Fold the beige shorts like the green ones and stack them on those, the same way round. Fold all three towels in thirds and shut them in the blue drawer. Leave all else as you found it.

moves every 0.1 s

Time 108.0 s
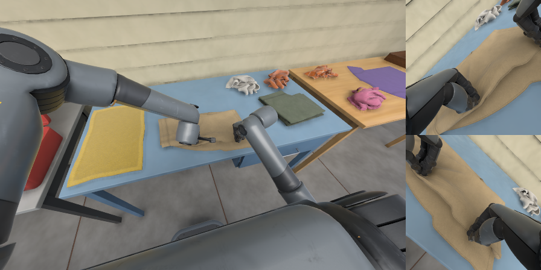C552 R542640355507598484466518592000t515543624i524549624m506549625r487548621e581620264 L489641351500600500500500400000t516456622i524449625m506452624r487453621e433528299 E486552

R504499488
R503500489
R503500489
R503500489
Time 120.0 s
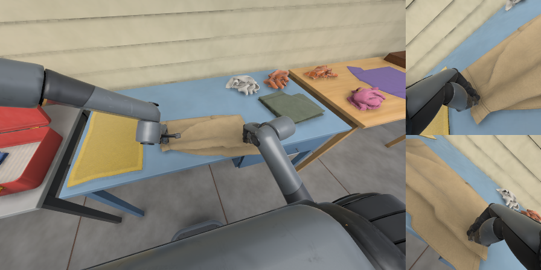C552 R550634353500600500474500596000t515543624i524549624m506548625r487547621e582620249 L453635350500600501521501402000t515456623i524450625m506451624r487453621e412521289 E486552

R493482532 L510483526
R492491539 L511492531499499500500
R491498542t502499500i500501500m500503500r500504500 L511498534499498500500
R491499542i500502500 L511500535t501502500i500499499m500498500r500496500
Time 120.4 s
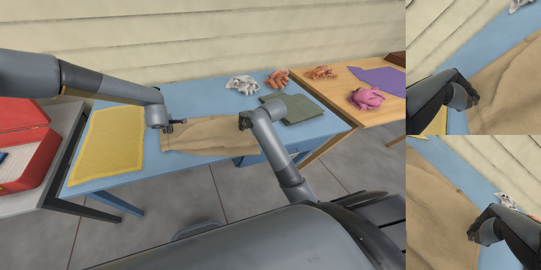C552 R546631369500600499474501596000t516542624i524551625m506550625r487549621e580620267 L457632363500600500523500403000t515456623i524450625m506451624r487452621e416522292 E486552

R491499542 L511499535501499500500
R491499541t501504499i500498499m500500499 L511499535501499500500t501501500
R492503540t501506498i500497499m500499499 L511502535500499500500t502487495i499508497m500502498
R493509537t501503499i500498499 L511509534500498500500t501489496i499507498m500502499
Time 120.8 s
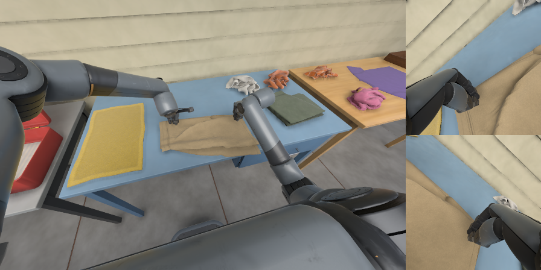C552 R542631387500600499474501597000t516542624i524552625m506551625r487551621e576616283 L462632379500600499525499403000t516457623i524448625m506450624r487449621e422531297 E486552

R494514530 L509514528t500497499i500503500m500500501
R497518518 L506518517m500500501
R499515507t501503499 L503514507t501499499i500502499
L501507501t501496499i500505498m500503499r500504500
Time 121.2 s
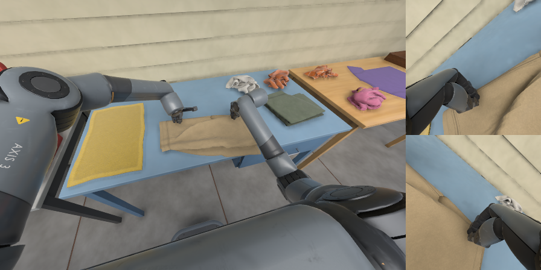C552 R541637394500600499474501597000t516542624i524552625m506551625r487551621e573615289 L464639385500600500526500403000t516458623i524448625m506450625r487449621e428541300 E486552

R500502499t501509497i499491498m500494499r500496500 L499501500t502486495i499511496m500505498
Rt503520492i499485495m500491497 Lt503475490i499516494m500508497
Rt505530486i498479491m500488495 Lt505470487i498519492m500509496
Lm500509495
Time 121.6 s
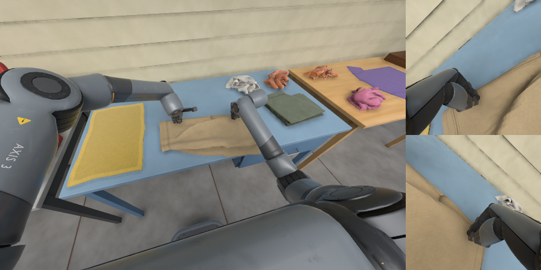C552 R541638394500600500474500597000t515543623i524550625m506549625r487548621e573615288 L464639385500600500526500403000t515456623i524450625m506451625r487452621e428541300 E486552

hold
Lt505472486i498519491
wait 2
R500502500 L500502500
R500504500 L500504500
R500505499 L500506500
